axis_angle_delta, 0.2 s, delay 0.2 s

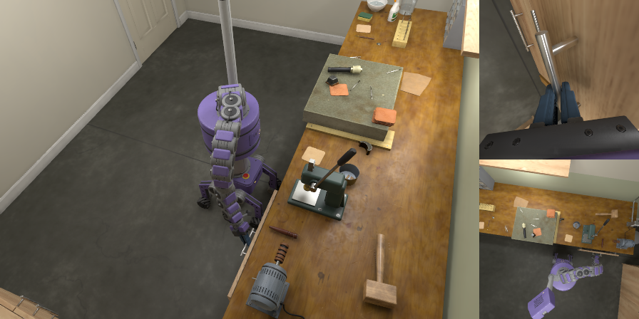R 331 -524 540, 52 -31 -80, 84 2 54, 12. Base. Camera 711 -1134 2198, -31 52 -79, 90 43 -7

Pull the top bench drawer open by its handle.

position: -8.3 -0.2 -0.1; rotation: -0.54 0.59 0.60 0.7; gripper: 0.0
base: 0.0 0.0 0.0
